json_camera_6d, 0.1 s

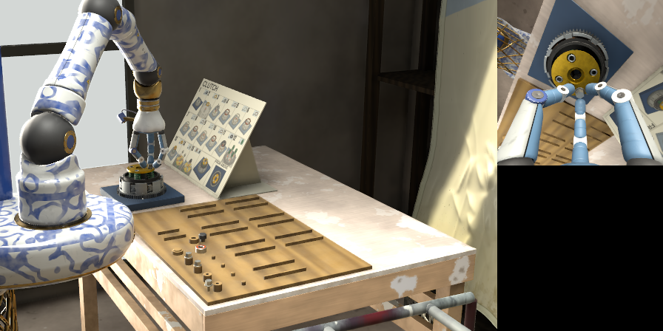R -271 -9 2121, -1 96 29, 84 -15 52, 20, tips 0 -18 146, 16 9 146, -16 9 147. Base. Camera 708, 1 -96 -29
{"arm": {"position": [-0.271, -0.009, 2.121], "rotation": [-0.541, -0.245, 0.805, 0.841, -0.148, 0.520], "gripper": 0.020, "thumb": [0.000, -0.018, 0.146], "index": [0.016, 0.009, 0.146], "middle": [-0.016, 0.009, 0.147]}, "base": [0.000, 0.000, 0.000]}

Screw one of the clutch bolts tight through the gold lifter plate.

{"arm": {"position": [-0.271, -0.010, 2.120], "rotation": [-0.868, -0.149, 0.474, 0.497, -0.244, 0.833], "gripper": 0.020, "thumb": [0.000, -0.018, 0.146], "index": [0.016, 0.009, 0.146], "middle": [-0.016, 0.009, 0.147]}, "base": [0.000, 0.000, 0.000]}
